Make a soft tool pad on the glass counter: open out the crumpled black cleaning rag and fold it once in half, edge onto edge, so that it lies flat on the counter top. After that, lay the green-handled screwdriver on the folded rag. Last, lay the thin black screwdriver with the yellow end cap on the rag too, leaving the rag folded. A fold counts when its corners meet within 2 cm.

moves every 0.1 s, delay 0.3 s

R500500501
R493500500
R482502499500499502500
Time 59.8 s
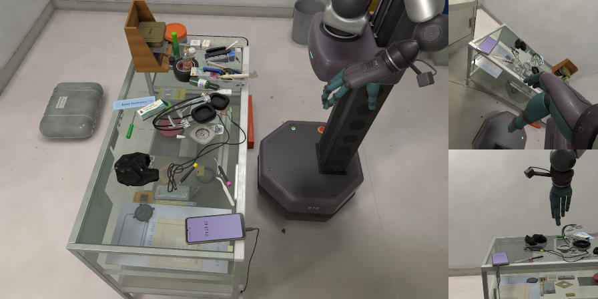C554 R581652398500600500400500506096t515488623i521606624m504606625r487607622l472604602e580547463

R465504496500498503500
R449507494500497505500
R436509492499497505500
R429510492499496506500
R425510492499496507500
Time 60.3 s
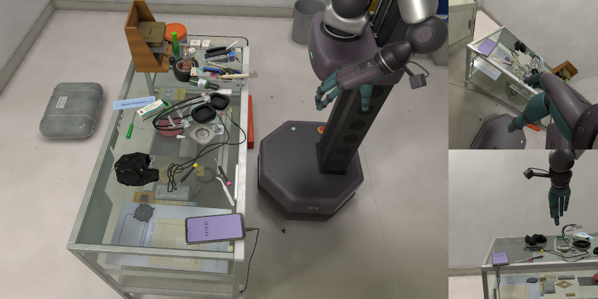C554 R573653397497600500400497505096t515488623i521606624m504606625r487607622l472604602e579547464

R424510492499496507500
R424510492499496507500
R424510491499496507500
R424510491499496507500
R424511491499496507500
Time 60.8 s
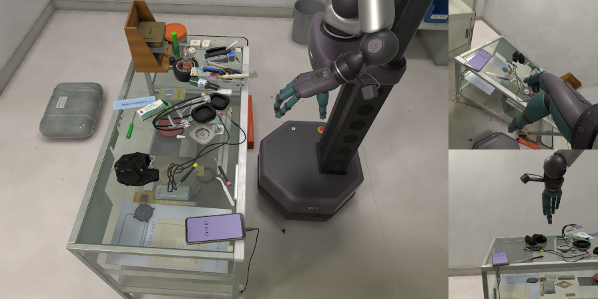C554 R544657393490599500401490500096t515488623i521606624m504606625r487607622l472604602e571550462

R424511491499496507500
R424510491499496508500
R423510491499496508500
R423510491499497508500
R424510491499496507500e471523487
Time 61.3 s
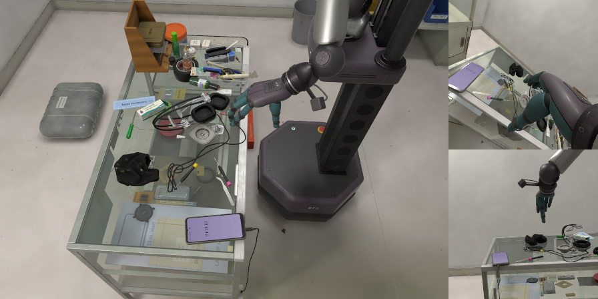C554 R514662390481598498402481494096t515488623i521606624m504606625r487607622l472604602e560555459

R424510491499496507500
R425510491499496507500
R426510491499496507500
R435509492499497507500
R447507494499497506500
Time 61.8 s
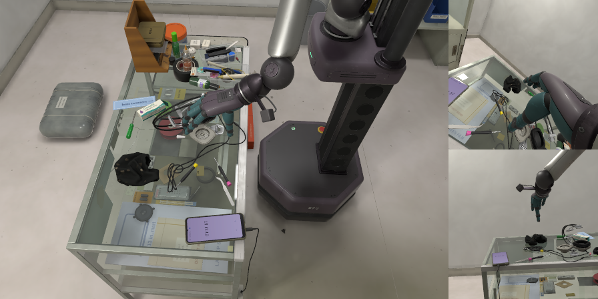C554 R484666386473596497404473489096t515488623i521606624m504606625r487607622l472604602e548564455

R464504496
R480501498
hold
hold
hold
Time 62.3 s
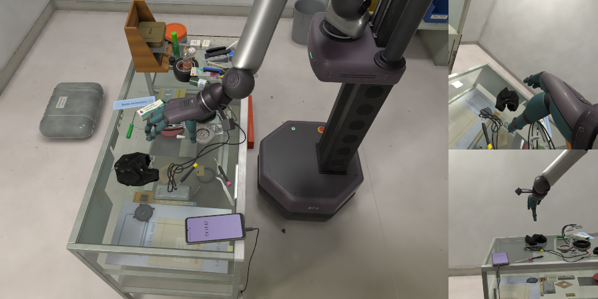C554 R464669384467594495407467486096t515488623i521606624m504606625r487607622l472604602e540572452

hold
hold
hold
R502498501
hold
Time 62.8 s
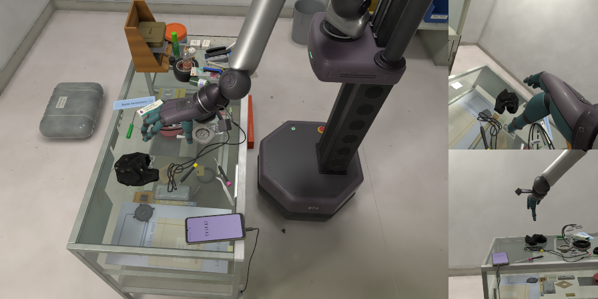C554 R463669384466594495407466486096t515488623i521606624m504606625r487607622l472604602e540573452

hold
hold
Rt504498500r500499500
Rt513487495r500496500
Rt512483493
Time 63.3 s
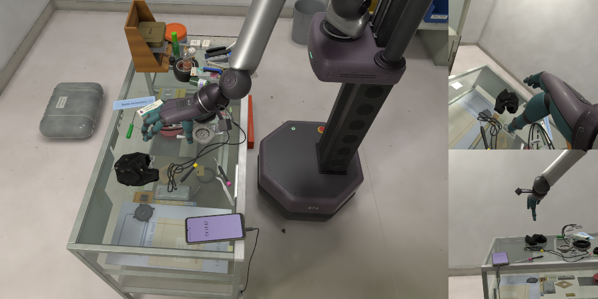C554 R463669384466594495407466486096t515488623i521606624m504606625r487607622l472604602e540572452

Rt512486493r500497500
Rt513492495
Rt512492494r500499500
Rt513494494
Rt514494493
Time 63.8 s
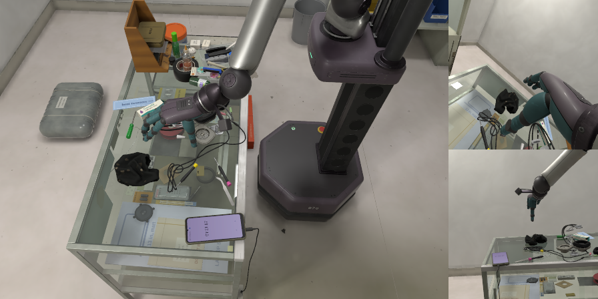C554 R463669384466594495407466486096t532476618i521606624m504606625r488602622l472604602e540572452

Rt512499496
Rt510500497
Rt511501496
Rt512500494
Rt512498493
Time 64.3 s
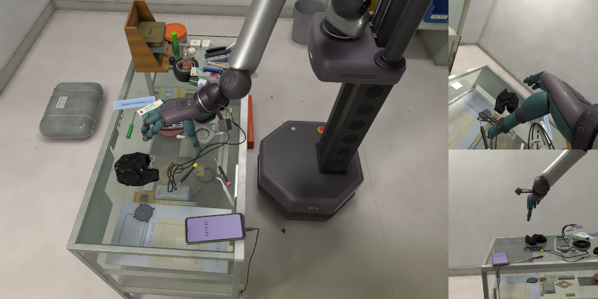C554 R463669384466594495407466486096t553472611i521606624m504606625r488602622l472604602e540572452

Rt509500495
Rt507500496
Rt509500494
R501503501t509501495e500505499
R501509501t509502494e500511499
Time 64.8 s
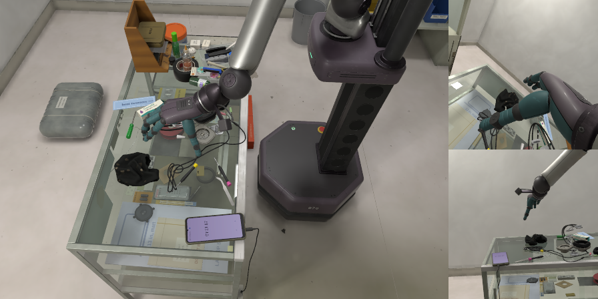C554 R463669384466594495407466486096t569473604i521606624m504606625r488602622l472604602e540572452

R501518501t509501493e500520499
R501527501t509499492e499527498
R501533501e498532497
R501532501t507501494e498532498
R501531501t509499490e498532498
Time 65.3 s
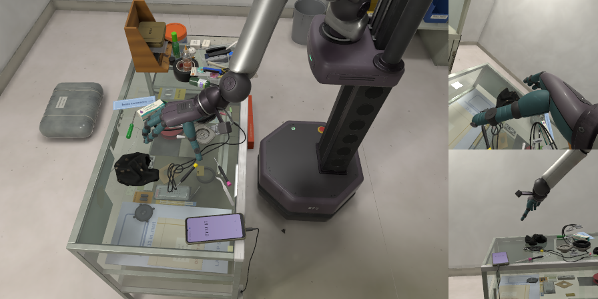C554 R463673384466594495407466486096t584477595i521606624m504606625r488602622l472604602e540577452

R501529501t509500489e499530499
R501528501t509500489e499530499
R501528501t508500489e500529499
R501527501t506500492e500529499
R501526501t507500489e500529500
